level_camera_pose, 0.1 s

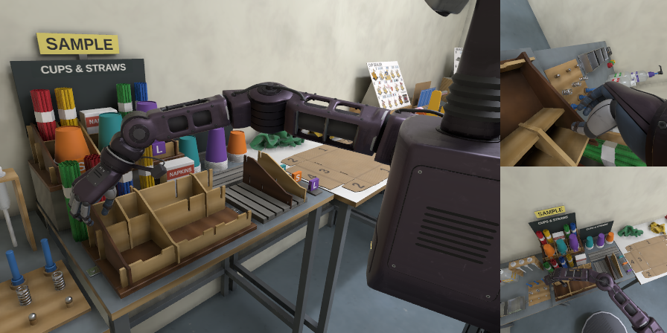R -296 360 560, -24 92 30, -60 10 -79, 21, tips 13 21 105, 19 56 106, 3 54 105, -11 52 102, -24 52 92. Base. Camera 452, 2 39 92, 100 -5 0
R426590390476592530440510421021t500500500i500500500m500500500r500500500l500500500 B500500500

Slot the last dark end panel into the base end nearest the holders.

R428583392476592530440510421027t500498499i499503499m500504501r500507500l501508499
